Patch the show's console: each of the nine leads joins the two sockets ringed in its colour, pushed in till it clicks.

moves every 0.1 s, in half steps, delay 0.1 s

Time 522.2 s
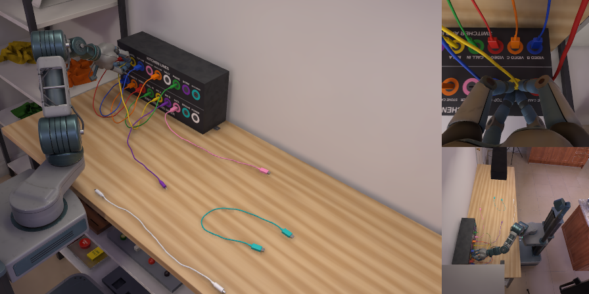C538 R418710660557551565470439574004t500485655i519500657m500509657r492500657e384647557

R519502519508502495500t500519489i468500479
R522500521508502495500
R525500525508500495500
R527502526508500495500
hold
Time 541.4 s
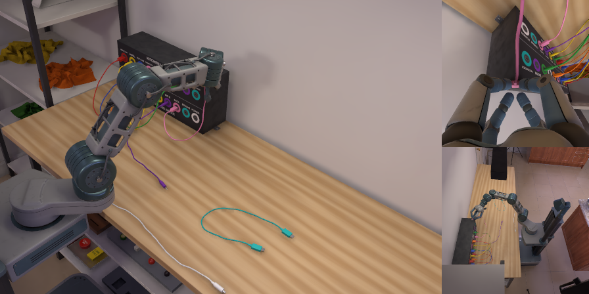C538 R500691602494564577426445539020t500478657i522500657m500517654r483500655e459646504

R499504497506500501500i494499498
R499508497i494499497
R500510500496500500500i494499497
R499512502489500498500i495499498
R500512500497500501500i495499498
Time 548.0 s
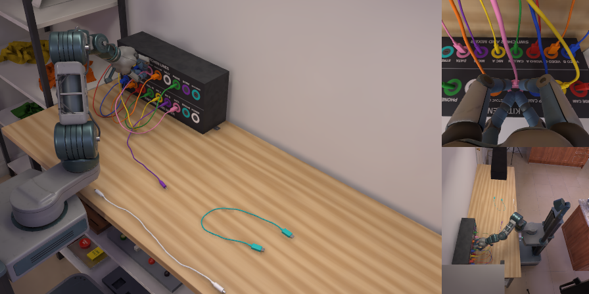C538 R437709642550565557476447582011t500479657i521500656m500509651r490500651e403640541

R506500506i479498489
R504500505i479498489
R504500505i479498489
R504500505502500501500i479498489
R506502506503500502500t500515493i477498487m500490494r511500494
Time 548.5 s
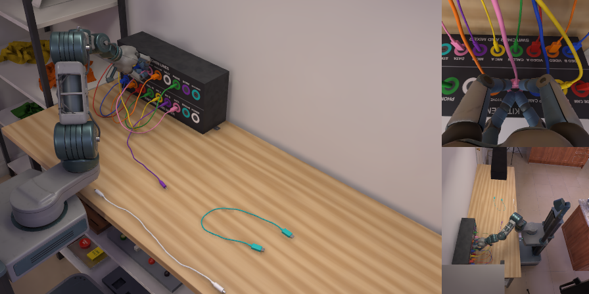C538 R438709643550565557475447581012t500479657i521500656m500509651r490500651e403641542

R507500507500500500500t500518491i472498484m500486491r515500491
R506500509496500495500t500521488i468498479m500482487r519500487
R508502510498500496500t500524486i464499475m500478483r522500483
R511502509502500501500t500526484i461499471m500475480r525500480
Rt500528482i458499467m500472477r528500476
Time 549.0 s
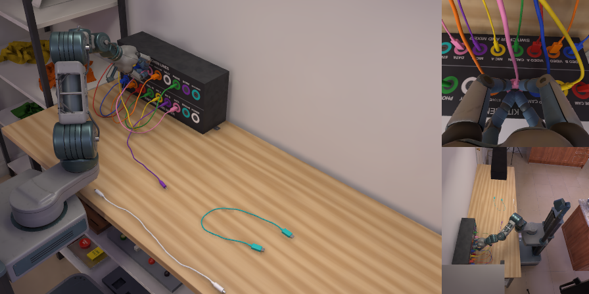C538 R438709644551565556475449582010t500480656i520500656m500509651r491500651e403641543

R509502508i458499467
Ri458499467r528500477
Ri458499467
Ri458499467
R507502507507502497500i458499467
R505502503518500490500i458499467
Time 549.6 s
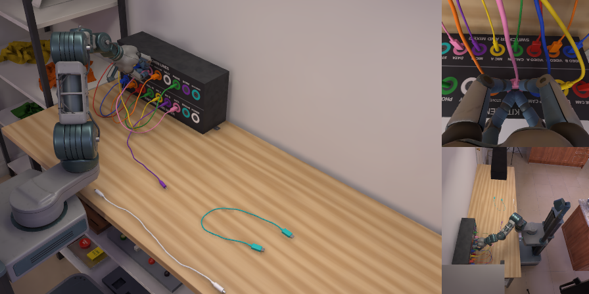C538 R438709644550566557475448582009t500480655i520500656m500508650r491500651e404641543

R503502502528500482500i458499467
R502502501531500477500i458499467
R502502501531500477500t500527483i458499467
R503500499531500477500i458499467
R503498502527500479500i458499467
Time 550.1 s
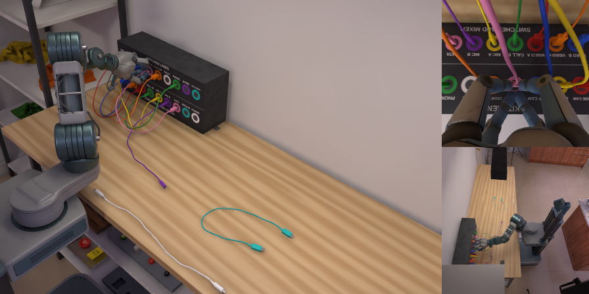C538 R438709644557548567468438572009t500480655i520500656m500508650r491500651e400642544

R506498509i458499467
R512496515504500498500t500528482i458500468
R516496517
R519498519
R519498519
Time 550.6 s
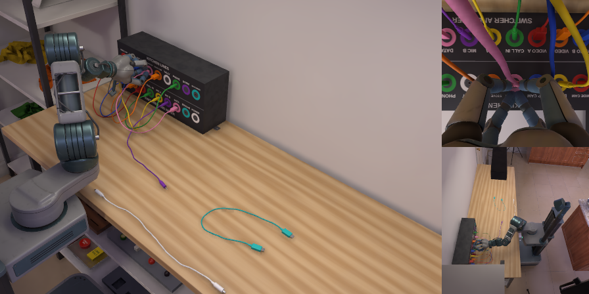C538 R438709644561534572462434564009t500480655i520500656m500508650r491500651e397644547

R516498517
R515500518
hold
hold
R510500511503500499500
R506500506
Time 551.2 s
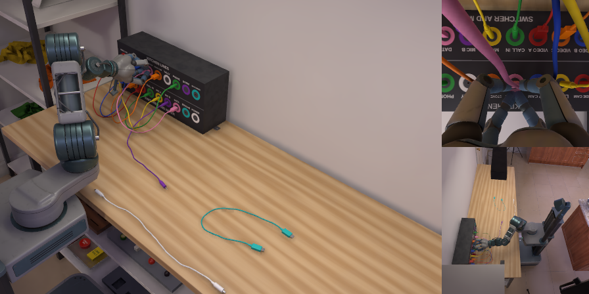C538 R439709645561534572462434564008t500480655i520500656m500508650r491500651e398644547

R502500501501500498500
R499500497500500500500
R498500496
R496500495t500526485i460500471m500475480r526500480
Rt500521489i467500478m500481487r519500486
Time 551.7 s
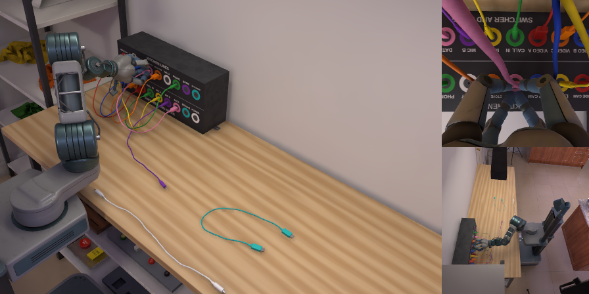C538 R439709644560535572462434564008t500480655i520500656m500508650r491500651e398644546

Rt500524486i463500474m500478483r523500483
Rt500527484i459500470m500474479r527500479
Rt500528482i458500467m500472477r528500477
hold
Rt500528482
Ri458500468m500473478
R497500498t500520489i468500479m500482487r518500487
R498500499t500504498i489500494m500503501r498500500
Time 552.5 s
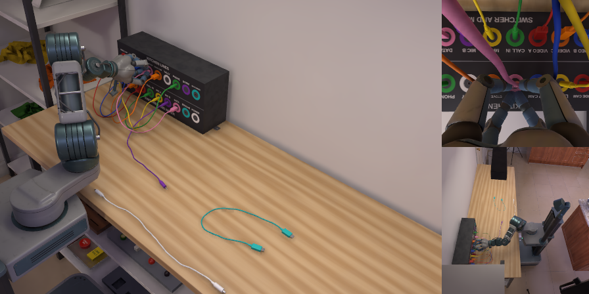C538 R438709644561534572462433564008t500480655i520500656m500508650r491500651e398644546

R499500502t500492501i506500500m500519506r482500506
R501500503t500491502i509500501m500520506r481500506
Rt500492502i509500502
Rt500495501m500507502
Rt500499500
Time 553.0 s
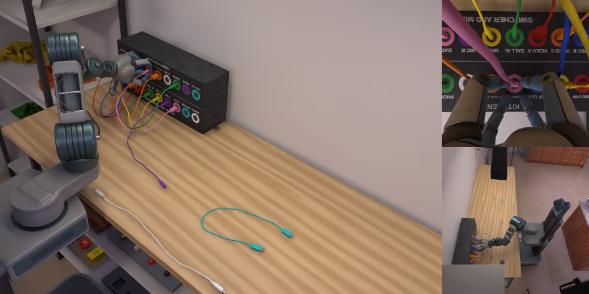C538 R438709645561534572462434564037t500470658i529500657m500527656r474500656e398644547

Rt500501500i501500500r497500501
hold
Rm500502501r496500502
Ri499500500
R498496496
R494492491r496500502
R487488483495500504500r497500501
R483488478488500509500r500500499
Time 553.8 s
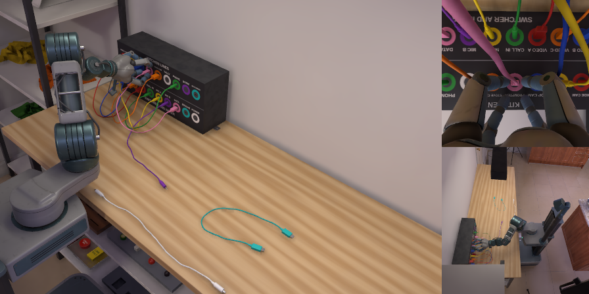C538 R438708644561534572462433564039t500471658i529500658m500529658r470500658e398643546

R481488477482500515500r502500499
R479488478477500519500m500499500
R471488478473502521500
R460486480473500521500t500501500i498500500r501500500
R437486496481500516500t500504499i493500498m500494498r507500498
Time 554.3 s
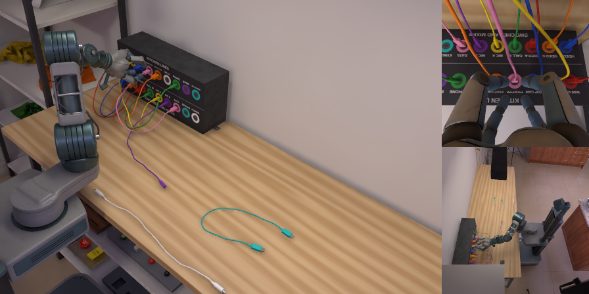C538 R432706637555554564471441575039t500471658i529500658m500529658r471500658e400638536

R419486514489502510500t500503500i497500500m500497500r503500500
R416494542495502504500t500507497i490500496m500489496r510500496
R431502563t500499500i501500500m500501500r499500500
R465510572505502496500t500503499i495500498m500496498r505500498e462538566
R494514571512500491500t500497502i504500502m500504502r496500502
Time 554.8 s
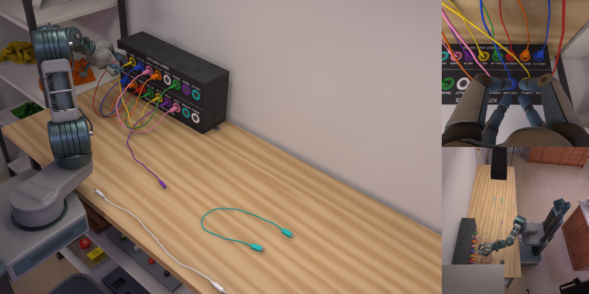C538 R413704644550564558476446581026t500476656i522500656m500521655r478500655e390640543

R519516556515500488500t500503499i495500498m500495498r505500498
R526514542513500489500t500508497i487500495m500487495r512500495
R524512529510500492500t500499501i503500502m500503502r497500502
R521512520i507500503m500507503
R513510513504498498500r491500504
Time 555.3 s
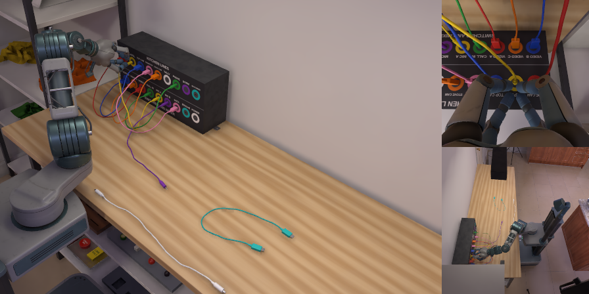C538 R416707658555555562473441576016t500480655i516500654m500516653r484500653e387648555

R508508510
R504504505
hold
hold
R502502501
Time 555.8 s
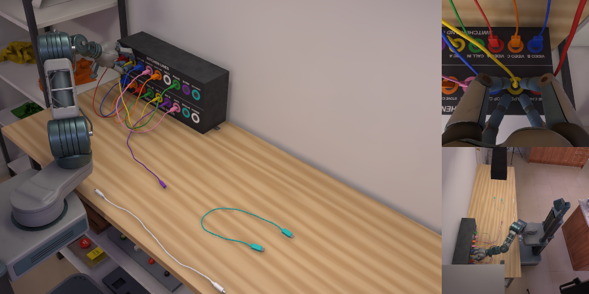C538 R418709660556553564471440575031t500475658i525500657m500525657r475500658e388650556

R503504502t500506500i495500500m500495500r506500500
R502504501t500512500i489500500m500489500r512500500
Rt500512500i488500500m500489500r512500500
Rt500505497i493500497m500494497r507500496
Rt500515489i477500484m500481486r520500485
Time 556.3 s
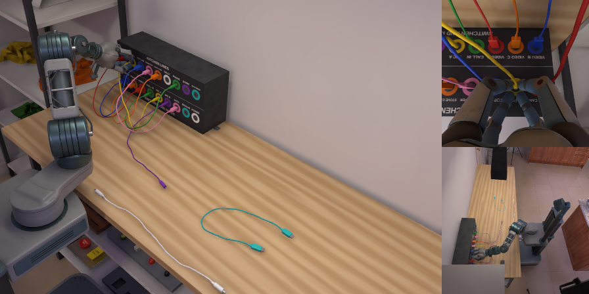C538 R418710660556553564471440575014t500482659i519500659m500515657r486500658e388650557

Rt500524482i463500471m500469475r531500474
Rt500526482i460500468m500469474r531500474
Ri461500469m500471476
Rt500524484r528500477
hold
R500498500
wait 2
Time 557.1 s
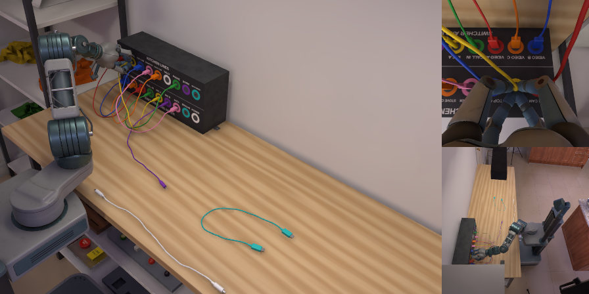C538 R419710661556553564471440575005t500485655i517500656m500509652r492500651e388650557

hold
R500500500
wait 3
R502500501
R502500504503500499500
R506500506504500498500
R508500510505500496500
R512500512505500496500
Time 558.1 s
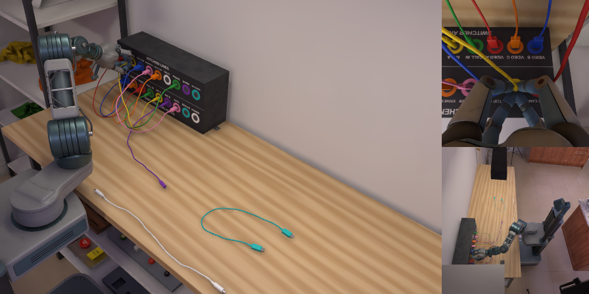C538 R419710661556552565471440574005t500485655i517500656m500509652r492500651e388650557

R514500516505500496500
R516500517508500495500
R517502518508500495500
R521502520507500497500
R522500521507502497500
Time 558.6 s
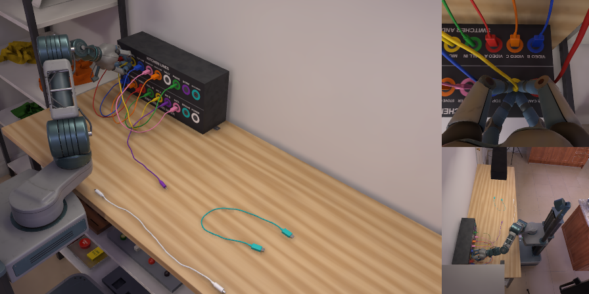C538 R419711662557548566468438572006t500484655i516500656m500509652r492500651e387651558

R523500524508502495500
R523500524
R519500519
hold
R519498519
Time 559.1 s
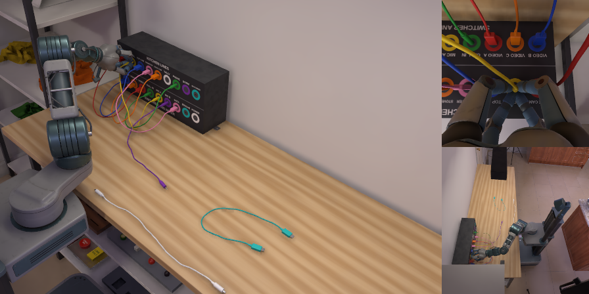C538 R420711662558546567467438571006t500484655i516500655m500509652r492500651e387652559

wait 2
R512500512
R507500504503500499500
R502500501500500500500
R498500496
R497500493
R494500494
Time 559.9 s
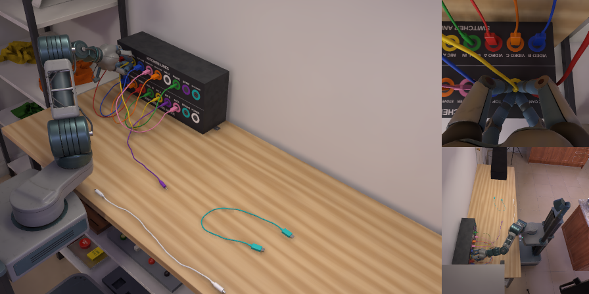C538 R420711662558546567468438571006t500484655i516500655m500509652r492500651e387652558

hold
hold
hold
R495500497t500513493i479500488m500484490r515500490
R498500499t500500499i501500500m500501500r501500500
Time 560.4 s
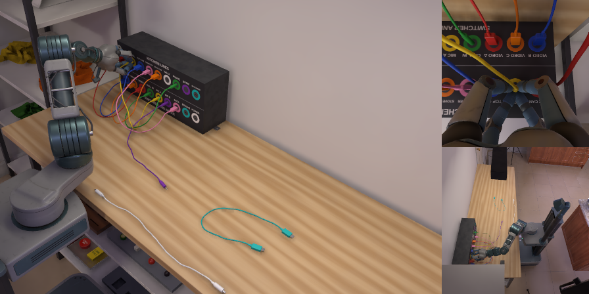C538 R419711662559545567467437571006t500484655i516500655m500509652r492500651e386652558

R500500500t500498500i502500500m500502500r498500500
R502502501t500496500i503500500m500503500r496500500
R502502501i502500499m500502499r497500499
Ri502500499
hold
